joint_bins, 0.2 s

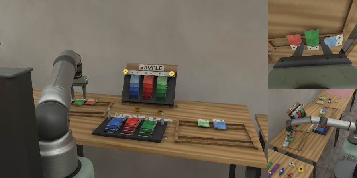R joints -21 70 2 31 -4 71 14, 749 273 49, 13 2 -99, -15 99 0, 60. Torso joints 512. Base. Camera -618 -448 533, 92 26 -28, 27 -96 -1

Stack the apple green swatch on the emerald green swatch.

128 129 128 133 128 121 127 139 128 128 128 128
